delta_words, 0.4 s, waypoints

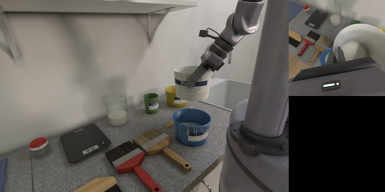R 168 195 591, -57 80 20, 25 -7 97, 10. Camera 424, -3 37 93, 100 7 0

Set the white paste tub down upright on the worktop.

R right 140 down 30 away 45 tipaway 1 cw 19 tipleft 1 close 10
